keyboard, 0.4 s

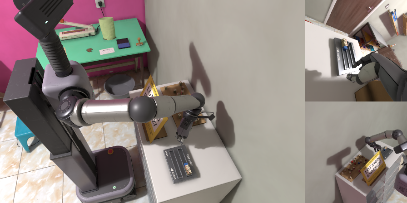R 129 820 460, 1 100 0, -58 0 -81, 13, tips 13 21 105, 13 57 105, 5 37 62, -8 34 55. Base. Camera 899, -1 76 65, 100 2 0

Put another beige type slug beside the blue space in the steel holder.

> a5 f1 w85 q36 x1
